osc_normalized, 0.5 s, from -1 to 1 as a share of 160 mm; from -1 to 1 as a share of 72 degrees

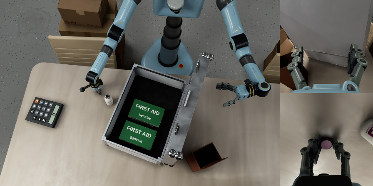R 590 -479 10, 0 0 -100, 82 57 1, 29. L 675 257 354, 23 -97 -9, -94 -20 -27, 104. Camera 1193 -89 1637, -36 -6 -93, -11 99 -2

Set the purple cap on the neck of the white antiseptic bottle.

[0.080, -0.011, 0.481, 0.000, -0.022, -0.206, 0.56, 0.000, 0.000, 0.000, 0.000, 0.000, 0.000, -1.00]
